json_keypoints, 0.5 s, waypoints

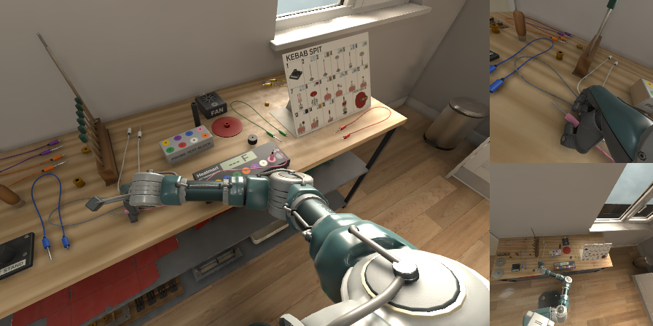R 574 87 -4, -2 34 -94, 100 5 0, 14, tips 18 26 106, 17 66 107, 7 44 75, -10 40 66, -22 39 60. Base. Camera 119 -42 594, 57 -33 -75, -51 -86 0
{"arm": {"points": [576.2, 46.6, 108.5, 557.0, 86.6, -4.3, 590.7, 88.1, -4.4], "thumb": [17.7, 26.2, 106.0], "index": [17.4, 66.1, 106.9], "middle": [6.6, 43.7, 74.5], "ring": [-9.7, 39.7, 66.4], "little": [-21.6, 38.7, 59.6]}, "base": [0.0, 0.0, 0.000]}

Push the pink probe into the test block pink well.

{"arm": {"points": [573.9, 45.8, 109.2, 553.6, 85.5, -3.6, 589.5, 87.0, -3.8], "thumb": [16.8, 25.5, 106.1], "index": [16.4, 70.2, 108.9], "middle": [6.6, 43.7, 73.8], "ring": [-9.7, 39.5, 65.9], "little": [-21.5, 38.7, 59.6]}, "base": [0.1, -0.1, 0.000]}
